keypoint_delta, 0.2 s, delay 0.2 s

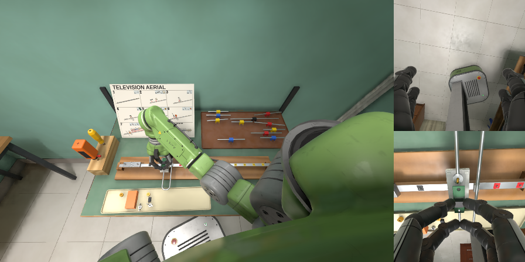R -153 656 272, 0 96 -27, 100 0 0, 10, tips 19 -13 147, 18 13 147, -18 8 145, -18 -7 145. L -484 623 -311, 0 100 0, -15 0 99, 126, tips 18 74 147, 18 -74 147, -18 -74 147, -18 74 147. Base. Head -25 55. Camera 757, 0 82 57, 100 0 0

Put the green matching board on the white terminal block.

R499501503510501500490501500t500504498i500494498m500498499r500502500 L500500500 B500500500
